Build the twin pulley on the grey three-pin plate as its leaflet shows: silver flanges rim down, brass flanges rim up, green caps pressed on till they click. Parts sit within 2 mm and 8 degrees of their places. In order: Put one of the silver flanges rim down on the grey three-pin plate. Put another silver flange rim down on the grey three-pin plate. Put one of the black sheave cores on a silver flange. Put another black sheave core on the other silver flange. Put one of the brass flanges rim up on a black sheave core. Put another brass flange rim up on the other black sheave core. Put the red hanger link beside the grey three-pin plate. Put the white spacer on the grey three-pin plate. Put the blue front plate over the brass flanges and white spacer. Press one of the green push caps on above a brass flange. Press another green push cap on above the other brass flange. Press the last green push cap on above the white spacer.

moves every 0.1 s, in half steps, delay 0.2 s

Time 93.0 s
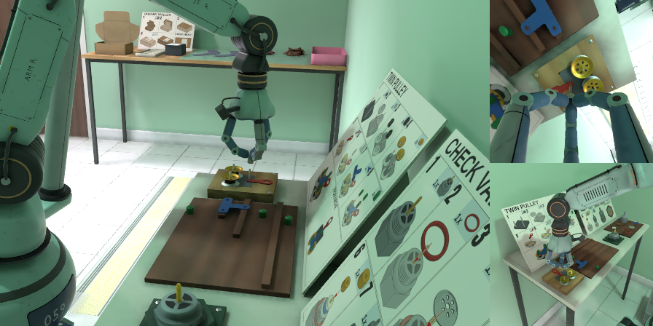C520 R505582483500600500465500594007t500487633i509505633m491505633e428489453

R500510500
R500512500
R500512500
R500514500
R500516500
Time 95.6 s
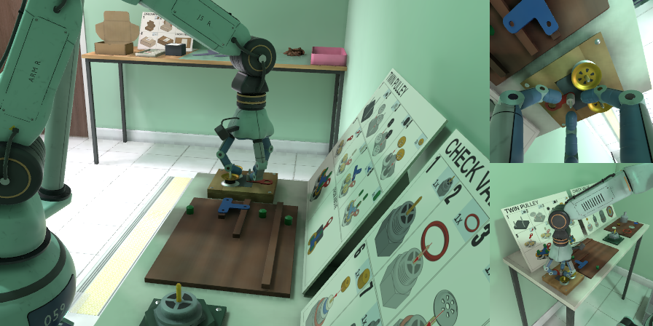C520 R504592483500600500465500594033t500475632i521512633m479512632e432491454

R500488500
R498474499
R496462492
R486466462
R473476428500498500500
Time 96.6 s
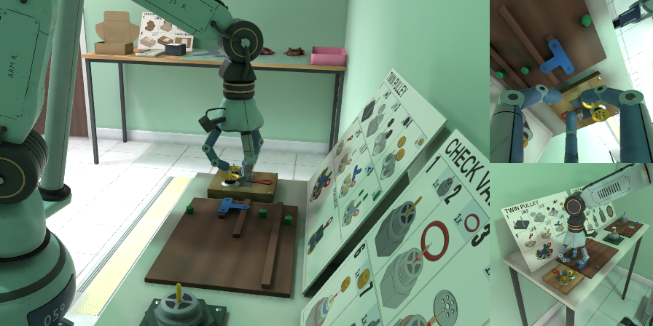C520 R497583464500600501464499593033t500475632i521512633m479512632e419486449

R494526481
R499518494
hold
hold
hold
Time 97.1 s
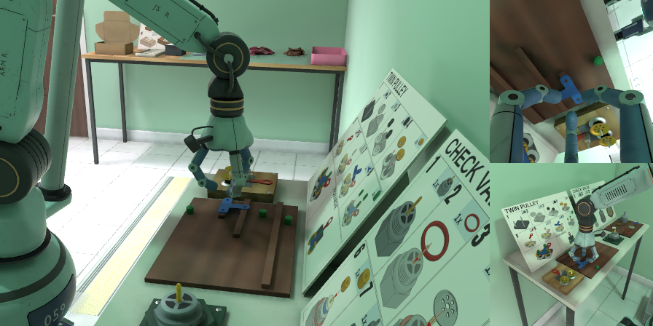C520 R493589453500600500463500593033t500475632i521512633m479512632e416486448

hold
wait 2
R503512500
R503524500
R503530500500502500500
R503530500
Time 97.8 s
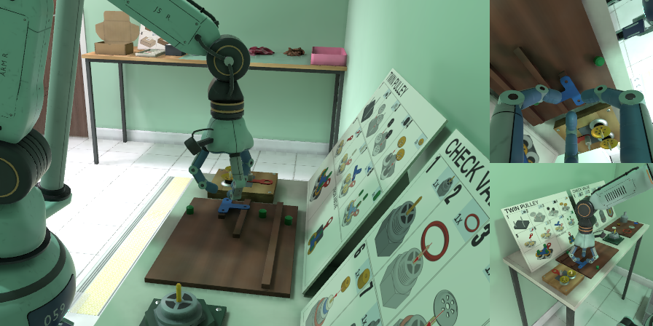C520 R493590453500600500463500593033t500475632i521512633m479512632e417486448

R502524501
R500516500
R500508500
hold
hold
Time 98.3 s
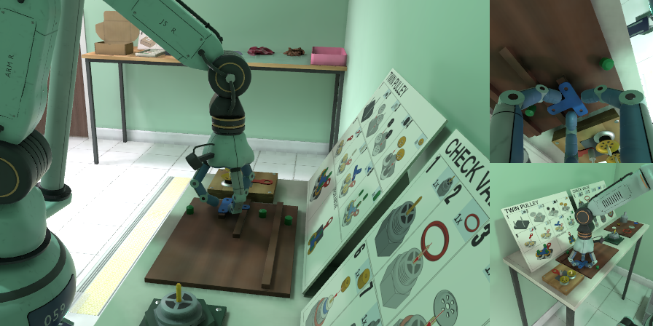C520 R494597453500600500464500593033t500475632i521512633m479512632e420487448

hold
Rt500506500i496498500m504498500
hold
Rt500505500i495498500m504498500
Rt500503500i495498500m504497500
Rt500503500i498499500m504497500
Rt500503500i500500499m504498500
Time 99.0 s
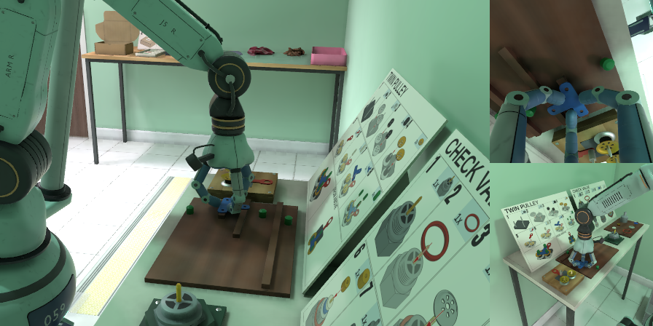C520 R494597453500600500464500593024t500481633i518510633m482510632e421487448

Rt500504499i500500499m505498499
Rt500505499m505498499
Rt500501499i498499499m502499499
Rt500502498i495497498m504497497
Ri494497497m505496496
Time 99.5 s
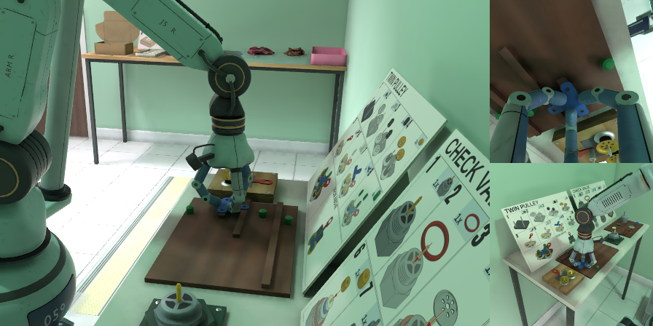C520 R494596453500600500464500593020t500484633i518510633m485509633e420487448

hold
Ri495498498m504498497
Ri496498498
hold
R500498500m504498498
R500490500
R500476500
R500462500
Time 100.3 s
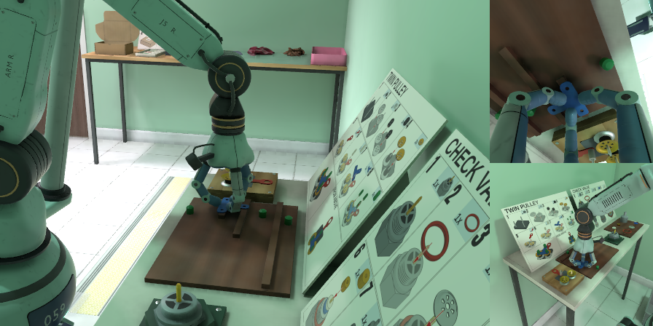C520 R494596453500600500464500593020t500483633i517510633m485508633e420487448

R501452518
R506450546
R511462573502498501500
R514482592
R514498595500498500500i495498498m505497497
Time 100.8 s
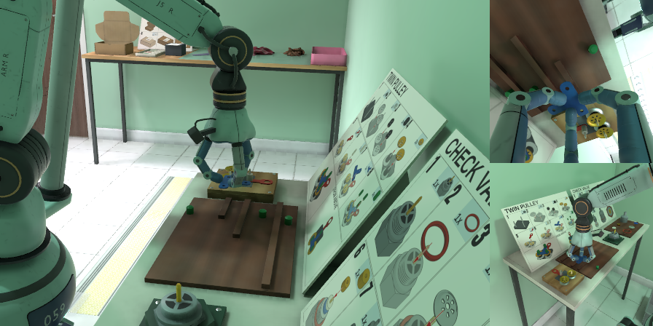C520 R494585460500600500464500593020t500483633i517510633m485508633e416486448

R512500591t500503498
R511502576503498500500
R507504548
R503504522
R501502508t500502498i496498498m504498497
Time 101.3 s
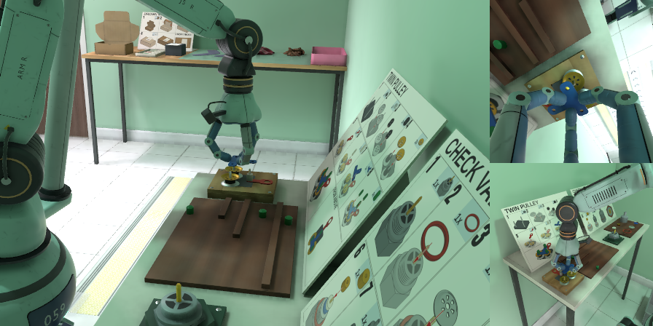C520 R498584482500600499462501592020t500483633i517510633m485508633e423487451

hold
Rm504498498
Rt500502499
hold
hold
hold
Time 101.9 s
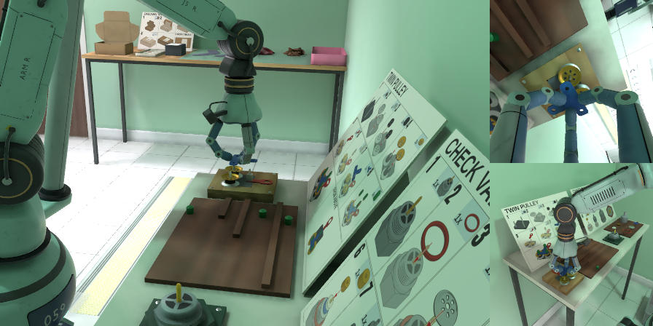C520 R498585484500600500462500592020t500483633i517510633m485508633e424488452

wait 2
R496504499
R492508497
R492510497
R494510498
R496510499
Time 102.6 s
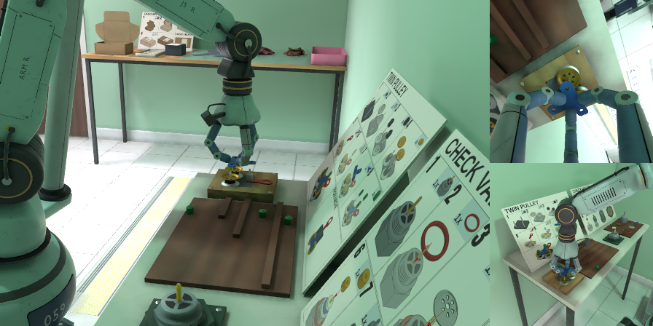C520 R497586484500600500462500592020t500483633i517510633m485508633e424488452

R500510500
R500512500
R500512500
R500510500
R500510500
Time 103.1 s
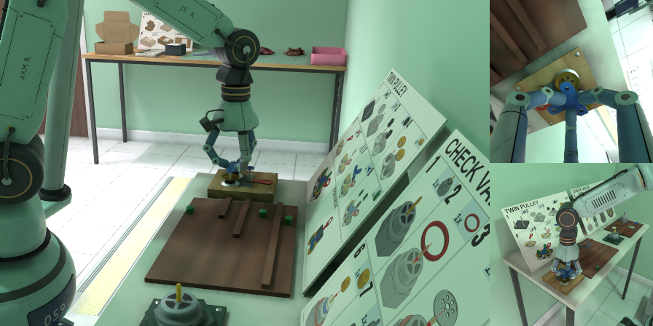C520 R497589484500600500462500592020t500483633i517510633m485508633e424488452

R500510500
R500510500
hold
hold
Ri497499499m503498498
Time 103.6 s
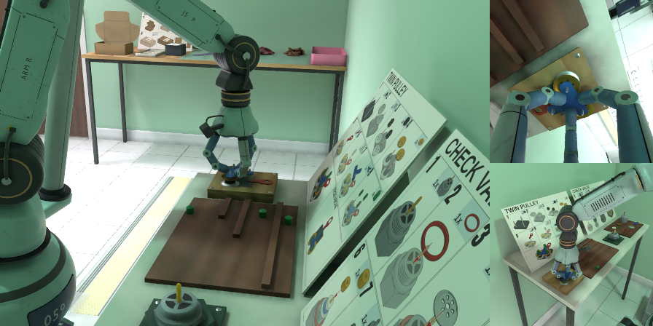C520 R497591484500600500462500592020t500483633i517510633m485508633e426488453

R500502500t500501500i499500500m501499500
Rt500499500i501501500m499501500
R500504500t500496500i503502500m497502500
Rt500495500i504502500m496502500
R500502500
Ri500499500m497502501
Rt500498501i499499500m497502501
hold
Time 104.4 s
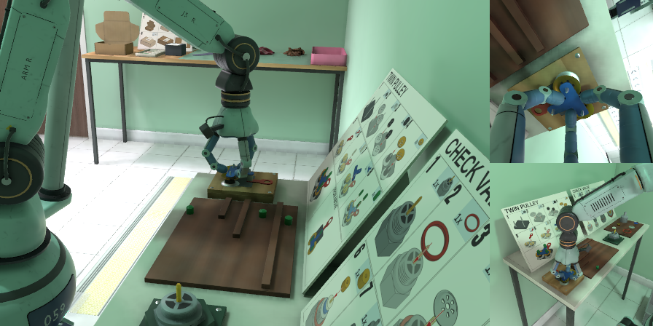C520 R497591484500600500462500592026t500479632i521512633m483509632e426488453

R500500500t500498501
hold
R500496500m498501501
R500490500t500499501
R498476499
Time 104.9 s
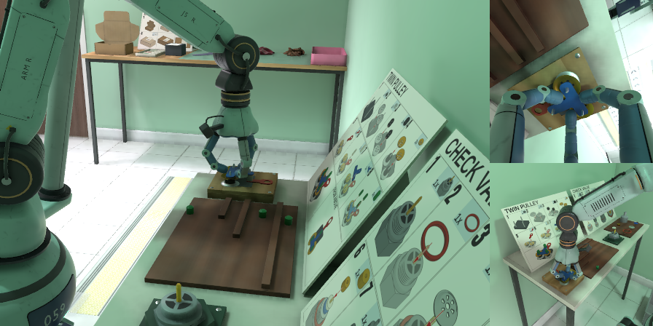C520 R497591484500600500462500592028t500478632i520511632m481510632e426488453

R498464493m500501500
R488466476502510501500t500501499i500501500
R475478459502520501500
R468490449500528500500
R468496446499534502500m501500500
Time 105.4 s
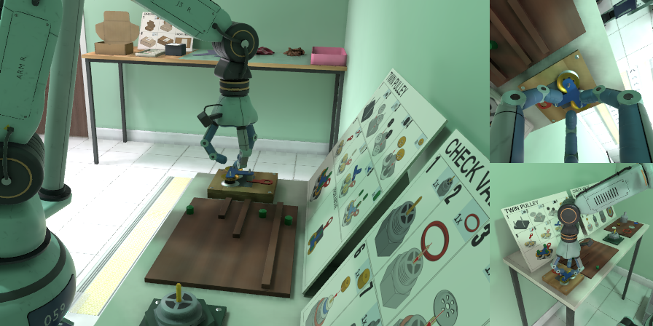C520 R495585481500600501465499594030t500477633i520511632m480512633e421487451

R469500445499536502500
R467500443499534502500
R466500445499534502500
R468500446499534502500
R469500445498534499500
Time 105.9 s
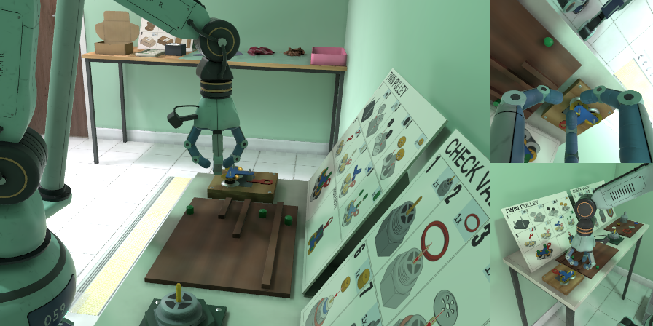C520 R487583467500600501494499600029t500478632i520511633m481512633e410484447

R469502445498534499500
R469512447499534502500
R475524457499532502500
R485528474499526502500
R493526490499518502500
